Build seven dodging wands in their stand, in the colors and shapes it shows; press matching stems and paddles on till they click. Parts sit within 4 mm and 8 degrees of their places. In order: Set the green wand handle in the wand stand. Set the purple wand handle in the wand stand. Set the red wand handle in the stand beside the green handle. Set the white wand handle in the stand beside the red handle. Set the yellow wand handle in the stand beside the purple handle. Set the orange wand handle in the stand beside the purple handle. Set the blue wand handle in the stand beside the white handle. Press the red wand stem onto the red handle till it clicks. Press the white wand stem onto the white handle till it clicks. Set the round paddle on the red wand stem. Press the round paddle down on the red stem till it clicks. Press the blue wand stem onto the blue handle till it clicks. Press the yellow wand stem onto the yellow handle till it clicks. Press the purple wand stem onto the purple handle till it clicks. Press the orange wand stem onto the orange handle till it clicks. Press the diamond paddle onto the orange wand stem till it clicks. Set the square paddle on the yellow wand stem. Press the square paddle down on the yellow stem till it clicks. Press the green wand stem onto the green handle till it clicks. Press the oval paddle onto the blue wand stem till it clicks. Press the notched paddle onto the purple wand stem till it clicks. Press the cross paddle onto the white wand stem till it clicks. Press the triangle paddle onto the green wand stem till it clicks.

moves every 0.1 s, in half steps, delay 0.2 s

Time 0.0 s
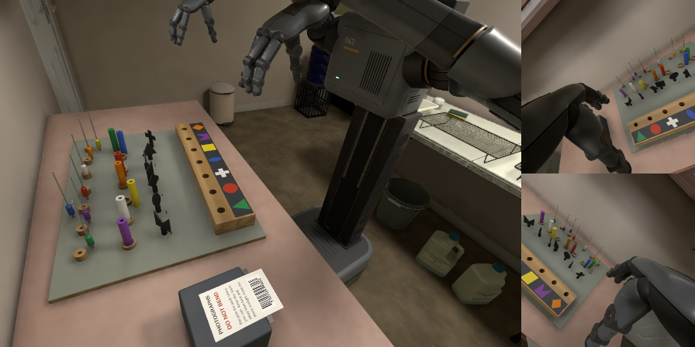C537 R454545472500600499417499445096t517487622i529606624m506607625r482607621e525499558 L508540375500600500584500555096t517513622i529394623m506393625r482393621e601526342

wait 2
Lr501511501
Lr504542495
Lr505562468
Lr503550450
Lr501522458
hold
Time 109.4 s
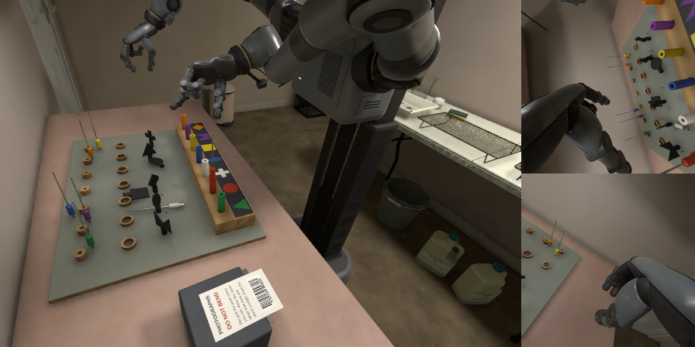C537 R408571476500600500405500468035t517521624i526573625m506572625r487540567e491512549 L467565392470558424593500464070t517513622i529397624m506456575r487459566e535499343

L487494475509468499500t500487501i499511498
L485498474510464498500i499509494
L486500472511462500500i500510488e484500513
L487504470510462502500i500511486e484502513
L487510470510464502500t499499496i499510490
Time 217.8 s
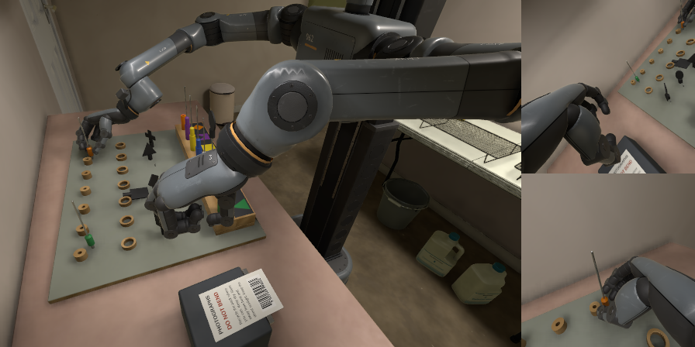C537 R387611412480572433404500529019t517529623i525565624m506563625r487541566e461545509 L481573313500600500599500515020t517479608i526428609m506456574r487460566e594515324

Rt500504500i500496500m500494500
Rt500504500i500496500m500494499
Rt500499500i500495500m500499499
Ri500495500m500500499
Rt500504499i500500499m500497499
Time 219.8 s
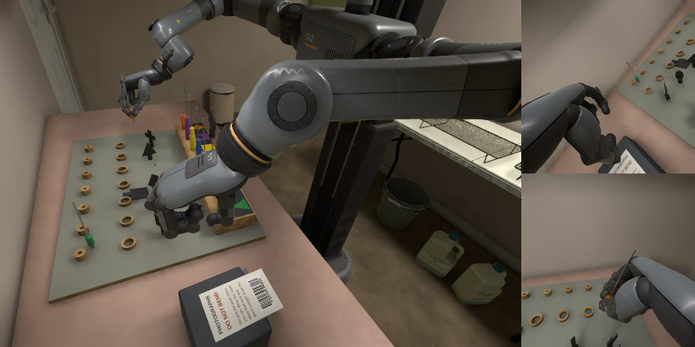C537 R416588431493581442400494503000t518539622i524554624m506555625r487542557e474522537 L480573313500600501599500514020t517479608i526428609m506456574r487460566e594515324

R589484556512478503500
R583494551514478504500
R562510538509482504500t502532482i499484492m500478486
R536526522506488502500
R516528509t501529485i499486493m500479487
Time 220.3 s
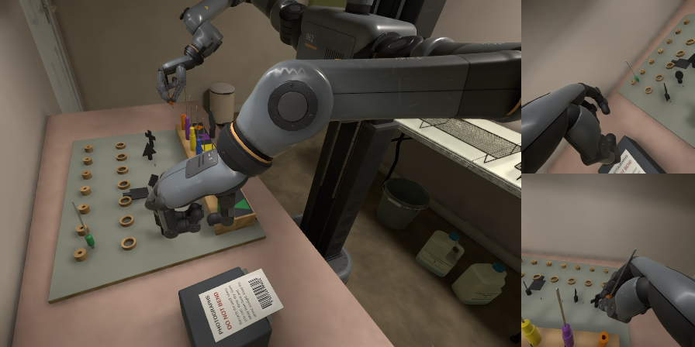C537 R440582447499587451402490483000t518539622i524554624m506556626r486543557e494512552 L481573313500600500599500514020t517479608i526428609m506456574r487460566e594515324

R504514502501496498500t500522490i499489495m500483490r500501499
R500504500501498498500i499490496m500482490
Rm500481489
Rt499522491
R503500499502498505500
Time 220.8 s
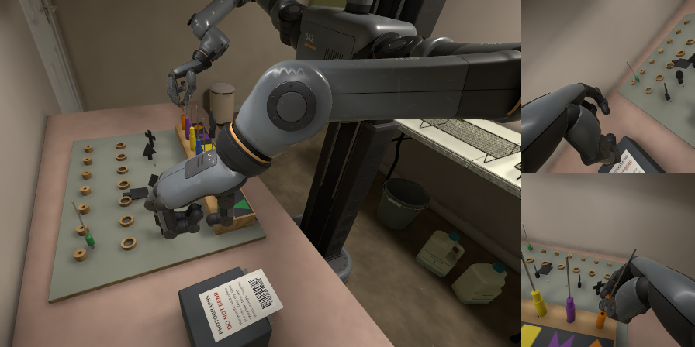C537 R445587450502589454403490477000t518539622i524555624m506556625r486543556e497511553 L480573313500600500599500515020t517479608i526428609m506456574r487460566e594515324

R503500499507492514500t500524489i499488495m500480488
R503502497510488522500
R505502498510486526500t500525489
R505502498509486524500t500526488
R504502500508488521500t500527487i499487494m500479487
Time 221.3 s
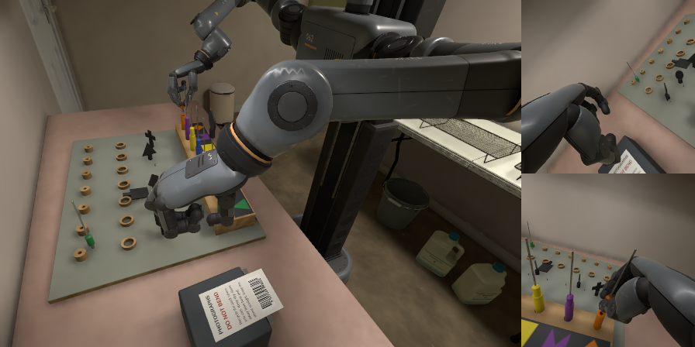C537 R445587450496591458406482472000t518538623i524555624m506556625r486544556e497511553 L481573313500600500599500515020t517479608i526428609m506456574r487460566e594515324

R503500499504492515500
Rt501528486m500478486
R500500500
Rt501529486i499486494m500477486
Rt501530485i499486493m500477485
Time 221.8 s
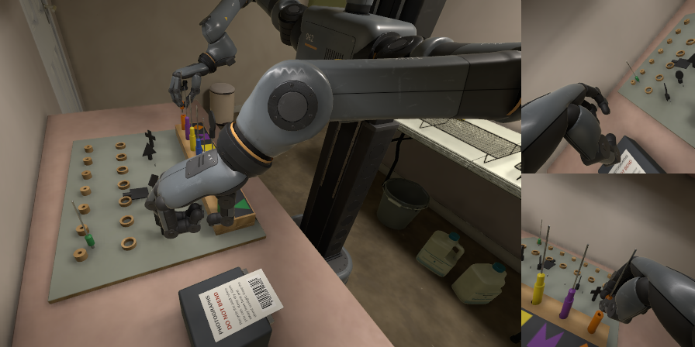C537 R445587449484591462413469462000t518539622i524554624m506556625r486544556e497511553 L481573313500600500599500515020t517479608i526428609m506456574r487460566e594515324

R500502500501500498500t501531484i499485493
R500508500502500494500
R500510500501500492500t502532483
R500512500501500494500i499485493
R500512500
R500510500
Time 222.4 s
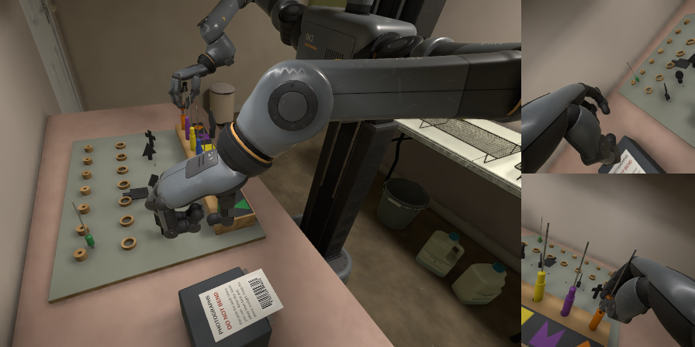C537 R446589449488592463412473462000t518539622i524554623m506556625r486544556e496512553 L481573313500600500599500515020t517479608i526428609m506456574r487460566e594515324

R500510500
R500512500
R500512500
R500510500
R500510500
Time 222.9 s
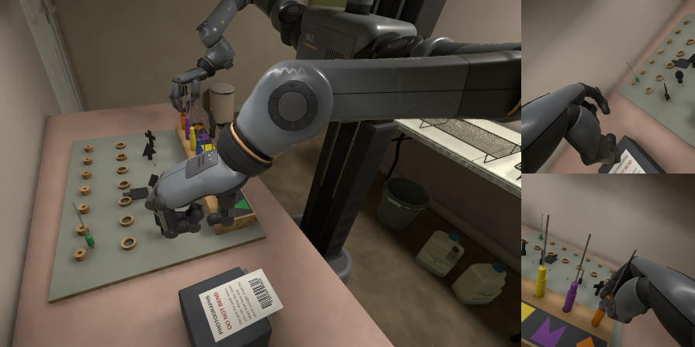C537 R446592449489592463411474462000t518539622i524554623m506556625r486544556e494513552 L481573313500600500599500515020t517479608i526428609m506456574r487460566e594515324

R502512501
R500516500
R500520500t501531484m500476485
R497524501
R499528502t505534481i499484492m500478488
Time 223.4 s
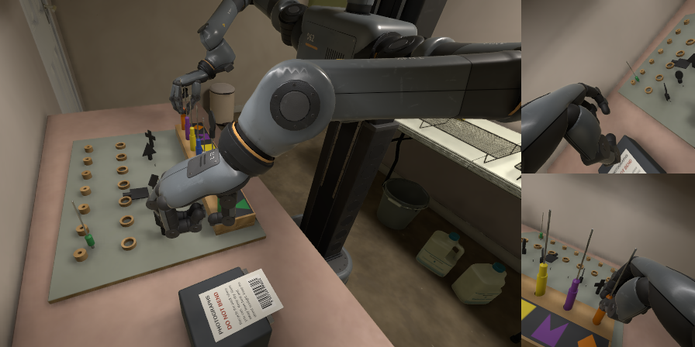C537 R446594449488592463412473462000t518539622i524554623m506556625r486544556e493514552 L481573313499600500599501515020t517479608i526428609m506456574r487460566e594515324

R497502501501500498500
hold
hold
hold
hold
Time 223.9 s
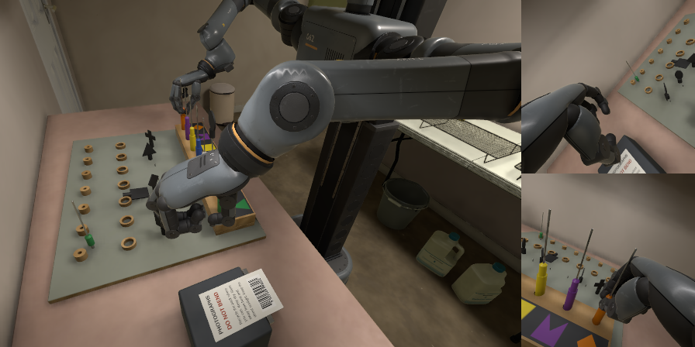C537 R445594449488592463412473461000t519540622i524554623m506556625r486544556e493514552 L481573313500600500599500515020t517479608i526428609m506456574r487460566e594515324

hold
R499502502502502496500t502523489i499489495m500486492
R498500504t500506498i500497499m500496499
R499500502t500499500i500501500m500501500
Rt500499500i500501500m500501500
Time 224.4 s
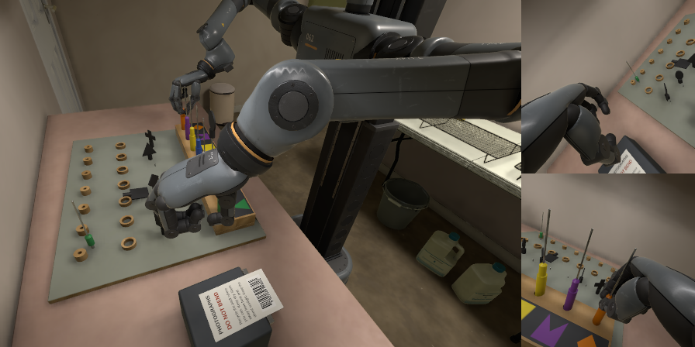C537 R445594449489592463411474462000t519539622i524555623m506556625r486544556e493514552 L481573313500600500599500515020t517479608i526428609m506456574r487460566e594515324

Rt500499500i500501500m500501500
Rt500498500i500502500m500501500
Rt499493500i501508500m500508499r500499503
Rt498488500i501512500m500511498r500497506
Rt498491501i501508501m500508499r500497506
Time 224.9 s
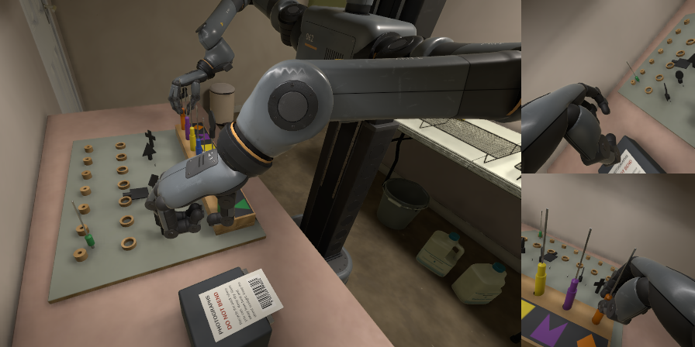C537 R445594449489593464411475462005t519536623i524557624m506559626r486544556e493514552 L481573313500600500599500515020t517479608i526428609m506456574r487460566e594515324

R499492502t499496501i500503501m500502500r500498506
R498468506t499497500i500502500m500501500r500500505
R496438509t500498500m500501500
R495414511r500500502
R494400513
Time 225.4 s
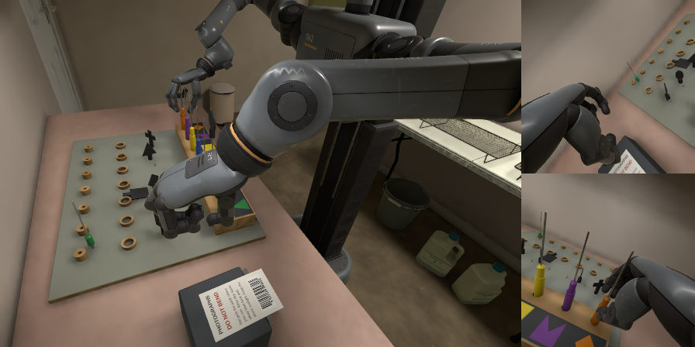C537 R445591450489593464411475462026t517526623i525568625m506568624r487540565e495512553 L480573313500600500599500515020t517479608i526428609m506456574r487460566e594515324

R494394515501502498500
R491400505504506495500
R493428466508514491500
R492458427512520488500
R488484401514522488500e349532422
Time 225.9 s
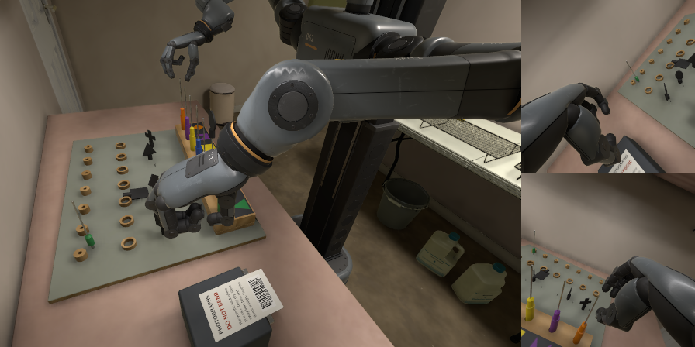C537 R444565453489593466410476464029t517524623i526569624m506569624r487540567e509506556 L481573313500600500599500514020t517479608i526428609m506456574r487460566e594515324

R491502389514522488500e347530390
R494516388512522488500
R497522392512524488500
R498528394512524488500
R497534396510522487500
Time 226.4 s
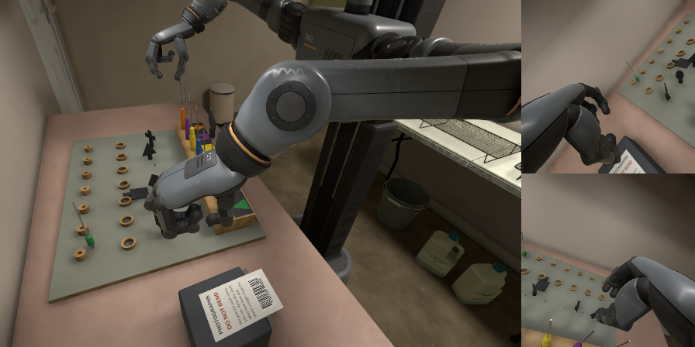C537 R442561428496597478402492480029t517524623i526569624m506569624r487540567e474513534 L480573313500600500599500515020t517479608i526428609m506456574r487460566e594515324

R493542399511522485500
R494548402509522484500
R495554406508522486500
R496562413506522485500
R496570422506522485500
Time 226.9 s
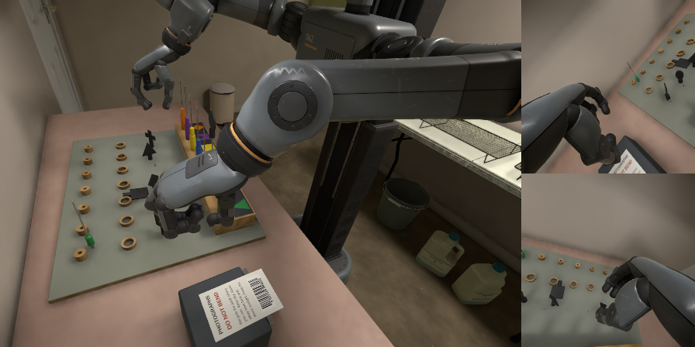C537 R441570401507599488400507502029t517524623i526569624m506569624r487540567e459519496 L481573313500600500599500515020t517479608i526428609m506456574r487460566e594515324

R496580433504522485500
R495584450503522484500
R496580470502520486500
R497564488502514490500
R499546497501508494500
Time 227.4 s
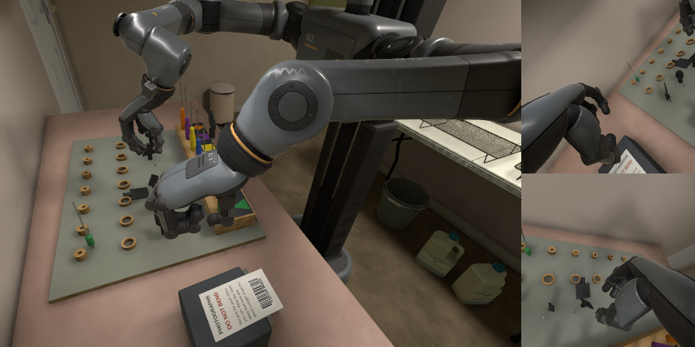C537 R441590381521598492405522524029t517524623i526569624m506569624r487540567e461530469 L481573312500600500599500515020t517479608i526428609m506456574r487460566e594515324

R500522500
hold
hold
R497514501t500503500i500498500m500497500
R497530501499500502500t500505500i500497500m500495500
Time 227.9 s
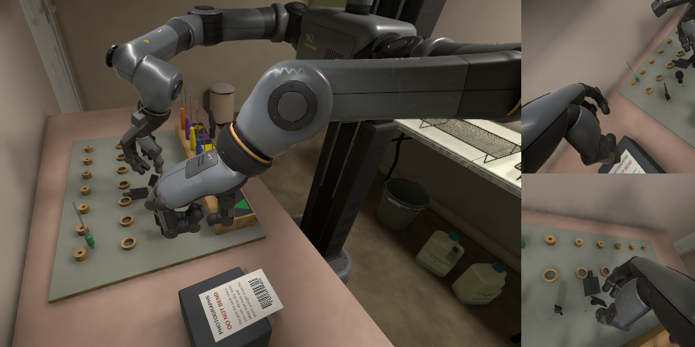C537 R441600379526596492409527530029t517524623i526569624m506569624r487540567e463535464 L481573313500600500599500515020t517479608i526428609m506456574r487460566e594515324

R499534502i500497500
R500528500t500504500i500497500m500495500
R500522500t500503500i500497500m500495500
R500518500t500503500i500497500m500495500
Rt499503500i500497500m500495500
